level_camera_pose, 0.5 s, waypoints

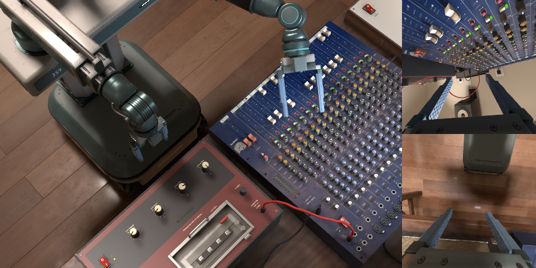R -191 1336 549, 0 100 0, 72 0 69, 80. L 211 1214 596, 11 49 -87, 99 -6 10, 80. Camera 1389, -4 91 40, 100 4 0
R452834387500600500572500569080 L553803399511549413599494510080

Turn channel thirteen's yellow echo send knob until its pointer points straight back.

L548797404525539411597496525080
